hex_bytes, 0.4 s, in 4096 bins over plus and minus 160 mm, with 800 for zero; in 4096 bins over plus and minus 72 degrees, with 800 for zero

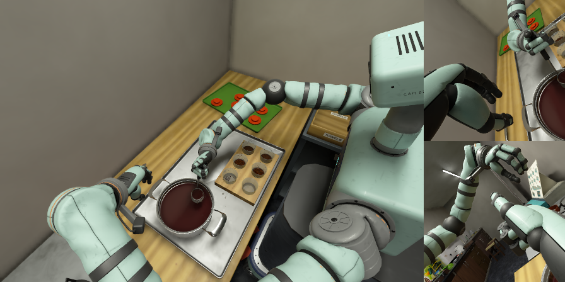R -10 518 298, 50 -11 -86, -86 -15 -48, 0, tips 54 80 67, 19 38 47, 4 38 45. L -179 464 244, -1 98 18, -18 17 -97, 27, tips 12 -19 105, 17 -58 105, 4 -59 105. Base. Camera 772, -1 76 65, 100 2 0

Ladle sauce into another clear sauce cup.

85573A7A47F288E87CFFF800800800800800800800800800800800800800800800ACC800800800800800800800800800800800800
